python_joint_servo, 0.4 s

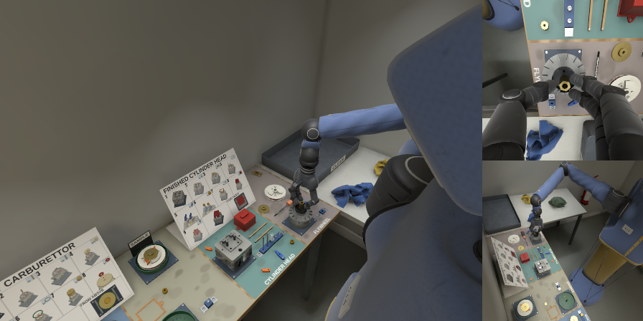R joints 98 109 -119 117 -72 -13 124, 326 -724 132, 1 0 -100, 89 -46 1, 23, tips 0 -23 177, 15 22 178, -15 23 178. Torso joints 912. Camera 208 230 1042, 32 -74 -59, -93 -37 -3
arm.servo_j([1.715, 1.904, -2.076, 2.050, -1.250, -0.222, 2.172])
arm.gripper.move(0.023)
arm.move_thumb(0.000, -0.023, 0.177)
arm.move_index(0.015, 0.022, 0.178)
arm.move_middle(-0.015, 0.023, 0.178)
torso.move(0.912)

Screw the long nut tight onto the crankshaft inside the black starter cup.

arm.servo_j([1.670, 1.897, -2.048, 2.046, -1.227, -0.214, 1.393])
arm.gripper.move(0.022)
arm.move_middle(-0.015, 0.022, 0.178)
